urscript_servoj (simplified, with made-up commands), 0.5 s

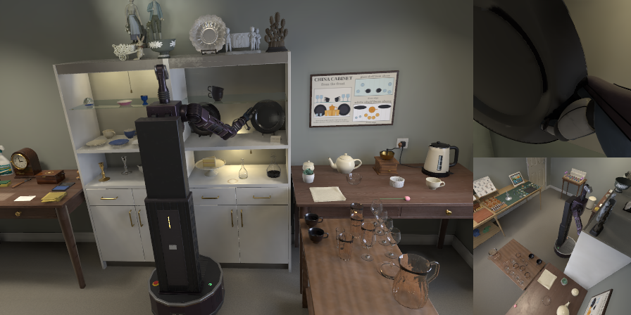R joints 42 32 -20 49 -94 -39 -10, 650 -502 1255, 18 -69 70, 96 -4 -28, 0, tips 13 34 104, 18 46 106, 3 43 106, -10 40 100, -23 40 92. Torso joints 870. Base. Camera -1801 -606 1790, 93 10 -35, 9 -99 -6
servoj([0.7411, 0.5533, -0.3452, 0.8625, -1.6399, -0.6885, -0.1779])
rq_move(255)
set_thumb([0.013, 0.034, 0.104])
set_index([0.018, 0.046, 0.106])
set_middle([0.003, 0.043, 0.106])
set_ring([-0.010, 0.040, 0.100])
set_little([-0.023, 0.040, 0.092])
set_torso([0.870])
set_base([0.000, 0.000, 0.0000])

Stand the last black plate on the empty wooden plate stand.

servoj([0.7752, 0.5397, -0.3406, 0.8228, -1.6075, -0.6238, -0.2686])
rq_move(254)
set_thumb([0.007, 0.063, 0.088])
set_index([0.015, 0.023, 0.094])
set_middle([0.004, 0.039, 0.104])
set_ring([-0.009, 0.036, 0.098])
set_base([0.000, 0.000, 0.0003])
